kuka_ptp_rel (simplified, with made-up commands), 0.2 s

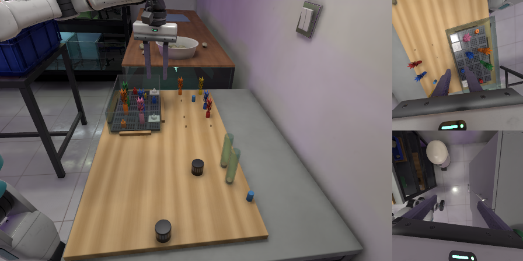R joints -32 126 30 88 121 -85 16, 460 -420 233, 0 0 -100, 0 -100 0, 128. L joints 98 88 -86 96 -88 103 104, 368 530 166, -1 -1 -100, -99 -11 1, 42. Torso joints 352. Base. Camera 542 -206 486, -3 81 -59, 100 8 6

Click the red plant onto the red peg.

R: PTP_REL {A1 -0.05, A2 0.03, A3 0.01, A4 -0.05, A5 0.02, A6 0.01, A7 -0.02}
L: PTP_REL {A1 -1.73, A2 -8.35, A3 0.08, A4 -9.44, A5 -1.19, A6 -1.49, A7 0.53}
